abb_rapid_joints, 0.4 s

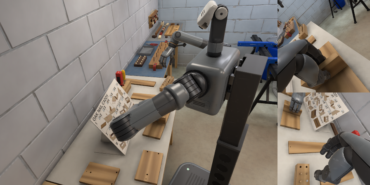R joints 3 69 8 114 102 -83 -46, 474 -344 234, 0 1 -100, 34 94 1, 42, tips 17 18 123, 26 76 124, 6 76 125, -15 76 121. L joints 43 69 -80 119 -98 25 147, 328 50 54, 2 -8 -100, -17 98 -8, 9, tips 17 -33 123, 25 -59 125, 6 -58 125, -13 -57 121. Torso joints 759. Base. Camera -159 823 892, 52 -64 -57, -81 -58 -8
T_ROB_R: MoveAbsJ [3.4,68.7,8.2,113.9,101.6,-82.7,-45.7], vmax, fine, tool0;
T_ROB_R: g_MoveTo 41.8;
T_ROB_R: Set_thumb [16.7,17.6,123.3];
T_ROB_R: Set_index [26.2,75.6,124.4];
T_ROB_R: Set_middle [5.6,76.1,124.8];
T_ROB_R: Set_ring [-15.2,76.2,120.7];
T_ROB_L: MoveAbsJ [42.6,69.4,-80.1,118.9,-98.2,24.9,147.2], vmax, fine, tool0;
T_ROB_L: g_MoveTo 9.1;
T_ROB_L: Set_thumb [16.6,-32.6,123.1];
T_ROB_L: Set_index [24.5,-58.6,124.8];
T_ROB_L: Set_middle [5.6,-57.8,124.6];
T_ROB_L: Set_ring [-13.4,-56.7,121.3];
Set_torso [759.1];
Set_base [0.0,0.0,0.0];

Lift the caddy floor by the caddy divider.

T_ROB_R: MoveAbsJ [3.3,68.7,8.2,113.9,101.6,-82.7,-45.8], vmax, fine, tool0;
T_ROB_R: g_MoveTo 41.9;
T_ROB_R: Set_thumb [16.7,17.3,123.3];
T_ROB_R: Set_index [25.8,75.7,124.4];
T_ROB_R: Set_middle [5.6,76.3,124.9];
T_ROB_R: Set_ring [-15.2,75.9,120.5];
T_ROB_L: MoveAbsJ [43.9,71.7,-78.5,122.0,-97.4,26.6,148.8], vmax, fine, tool0;
T_ROB_L: g_MoveTo 0.0;
T_ROB_L: Set_thumb [24.8,-80.6,92.9];
T_ROB_L: Set_index [22.0,-29.2,108.8];
T_ROB_L: Set_middle [5.6,-42.0,116.5];
T_ROB_L: Set_ring [-12.5,-49.0,118.3];
